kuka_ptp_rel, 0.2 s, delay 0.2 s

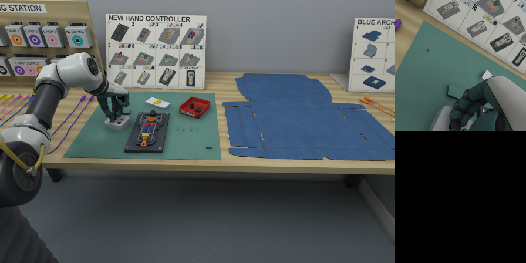R joints 3 3 98 -13 -67 27, 457 -291 37, 0 0 -100, 91 -42 0, 10, tips 15 34 124, 24 59 125, 7 58 125, -10 40 63, -21 39 57. Torso joints 413. Base. Camera -224 -463 458, 79 -12 -60, -14 -99 1

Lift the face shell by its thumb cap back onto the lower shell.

PTP_REL {A1 0.28, A2 0.04, A3 1.63, A4 0.21, A5 -1.86, A6 -0.46}
GRIP(0.0)
SET_ring({ring_x 0.1, ring_y 0.0, ring_z -2.7})
